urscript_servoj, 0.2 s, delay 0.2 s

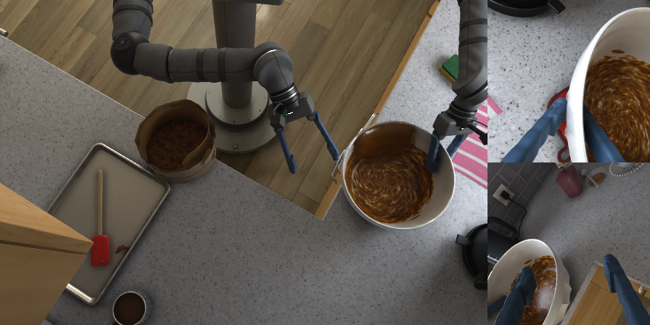R joints 91 -3 -78 87 70 -80 -70, 598 257 1151, 64 50 -58, 29 -86 -42, 90. L joints 106 93 -108 95 107 -58 -143, 537 613 996, 61 -5 -79, 26 -93 26, 5. Camera 883 115 2120, -26 -2 -97, -10 100 0
servoj([1.5883, -0.0476, -1.3640, 1.5117, 1.2214, -1.4043, -1.2252]) # right
rq_move(70) # right
servoj([1.8466, 1.6224, -1.8927, 1.6619, 1.8590, -1.0191, -2.4871]) # left
rq_move(244) # left

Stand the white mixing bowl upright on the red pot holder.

servoj([1.8448, 1.6228, -1.8920, 1.6605, 1.8618, -1.0162, -2.4795]) # left
rq_move(181) # left
